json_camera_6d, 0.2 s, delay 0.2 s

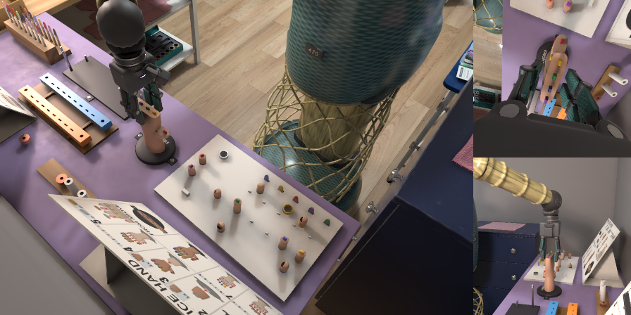R -219 -118 860, -2 57 82, -64 62 -45, 44. Camera 1628, 2 -57 -82
{"arm": {"position": [-0.219, -0.118, 0.860], "rotation": [0.769, 0.537, -0.347, -0.639, 0.625, -0.449], "gripper": 0.044}}

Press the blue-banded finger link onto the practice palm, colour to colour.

{"arm": {"position": [-0.218, -0.135, 0.836], "rotation": [0.769, 0.536, -0.348, -0.639, 0.624, -0.450], "gripper": 0.044}}
